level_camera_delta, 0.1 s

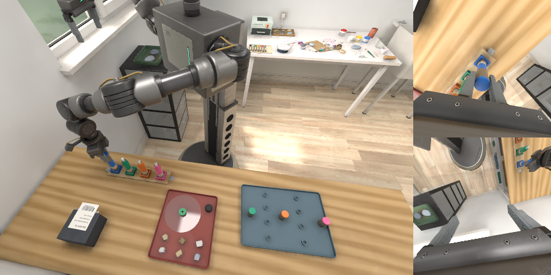R -467 295 784, -6 100 7, -24 5 -97, 110. L -477 710 469, 0 100 0, -32 0 95, 29. Base. Camera 1646, -1 78 63, 100 2 0

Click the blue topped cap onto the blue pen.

R500500500 L501498500500500499472 B500500500
